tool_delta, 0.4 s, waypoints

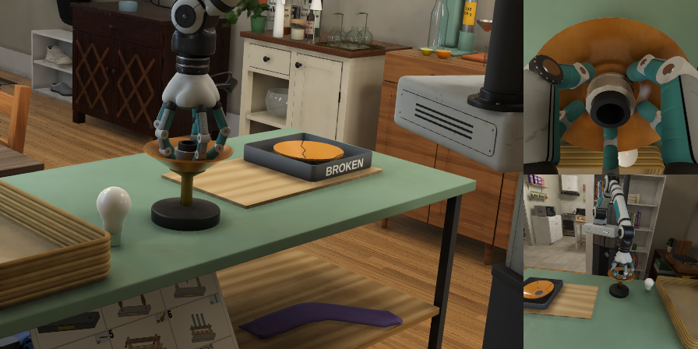R -107 422 1557, 0 100 0, -16 0 -99, 65, tips 0 -40 147, 38 -12 146, 24 33 147, -24 32 147, -38 -12 147. Camera 554, 2 28 96, 100 -7 0

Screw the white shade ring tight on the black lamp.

R500500500500500500490t500505500i496501500m497495500r503496500l505502500
